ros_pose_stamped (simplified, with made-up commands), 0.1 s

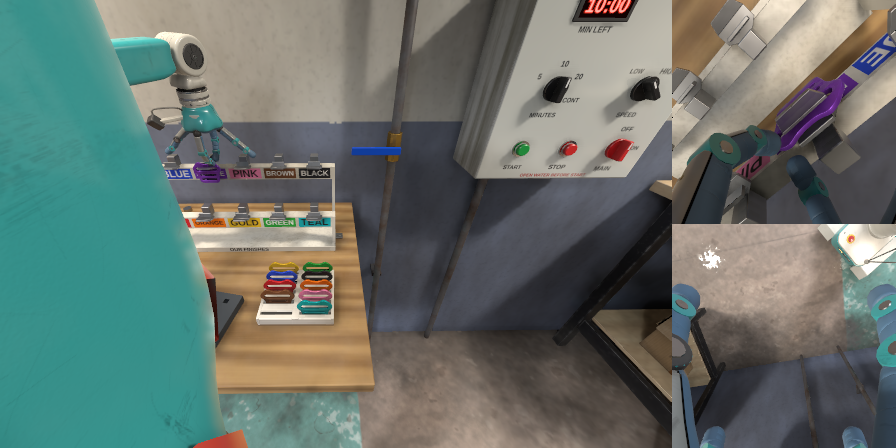R 537 -218 520, 0 0 -100, 0 100 0, 126, tips 0 -73 123, 72 0 123, 0 72 123, -72 0 123. L 223 734 232, 3 10 -99, -82 57 3, 126, tips 0 101 103, 12 0 123, 0 -98 106, -12 0 124. Base. Head 55 35. Camera 127 72 454, 47 67 -57, 82 -57 0
right_pose: {position: {x: 0.5374, y: -0.2179, z: 0.5198}, orientation: {x: 0.000, y: -1.000, z: 0.001, w: 0.001}}
right_gripper: {position: 0.1261}
right_thumb: {thumb_x: 0.0000, thumb_y: -0.0726, thumb_z: 0.1232}
right_index: {index_x: 0.0724, index_y: 0.0000, index_z: 0.1233}
right_middle: {middle_x: 0.0000, middle_y: 0.0724, middle_z: 0.1233}
right_ring: {ring_x: -0.0724, ring_y: 0.0000, ring_z: 0.1233}
left_pose: {position: {x: 0.2232, y: 0.7340, z: 0.2323}, orientation: {x: -0.462, y: 0.885, z: 0.037, w: 0.036}}
left_gripper: {position: 0.1261}
left_thumb: {thumb_x: 0.0000, thumb_y: 0.1010, thumb_z: 0.1035}
left_index: {index_x: 0.0121, index_y: 0.0000, index_z: 0.1231}
left_middle: {middle_x: 0.0000, middle_y: -0.0985, middle_z: 0.1064}
left_ring: {ring_x: -0.0119, ring_y: 0.0000, ring_z: 0.1237}
base: {forward: 0.0000, left: 0.0000, turn_left: 0.000}
head: {pan: 0.958, tilt: 0.609}

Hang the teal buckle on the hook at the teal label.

right_pose: {position: {x: 0.5372, y: -0.2181, z: 0.5198}, orientation: {x: 0.000, y: -1.000, z: 0.001, w: 0.000}}
right_thumb: {thumb_x: 0.0000, thumb_y: -0.0725, thumb_z: 0.1232}
right_middle: {middle_x: 0.0000, middle_y: 0.0723, middle_z: 0.1233}
left_pose: {position: {x: 0.2159, y: 0.7224, z: 0.2463}, orientation: {x: -0.462, y: 0.885, z: 0.036, w: 0.035}}
left_thumb: {thumb_x: 0.0000, thumb_y: 0.1010, thumb_z: 0.1033}
left_index: {index_x: 0.0120, index_y: 0.0000, index_z: 0.1228}
left_middle: {middle_x: 0.0000, middle_y: -0.0997, middle_z: 0.1050}
left_ring: {ring_x: -0.0121, ring_y: 0.0000, ring_z: 0.1228}
base: {forward: -0.0002, left: 0.0000, turn_left: 0.000}
